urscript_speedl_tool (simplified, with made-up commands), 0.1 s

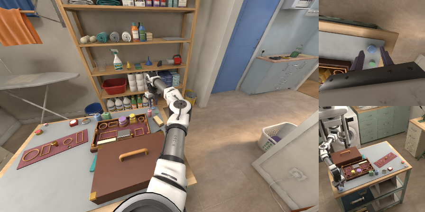R -48 514 665, 0 100 0, 80 0 59, 45. Base. Camera 569, 0 62 78, 100 0 0

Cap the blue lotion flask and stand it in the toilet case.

speedl(in_tool([-0.002, -0.002, 0.074, 0.00, 0.00, 0.00]), a=5)
rq_move(151)
set_base([0.000, 0.000, 0.00])
